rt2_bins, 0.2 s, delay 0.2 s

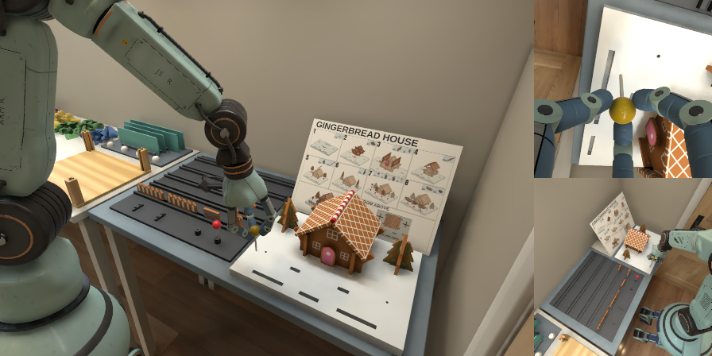R 216 -325 146, 11 -15 -98, 91 -39 16, 21, tips 0 -19 146, 16 9 147, -16 9 147. Base. Camera -267 -554 573, 81 33 -49, 39 -92 1

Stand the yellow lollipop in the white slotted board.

0 129 98 124 121 127 156 247 128 129 128 126 127 127 130 127 127 128 128 128
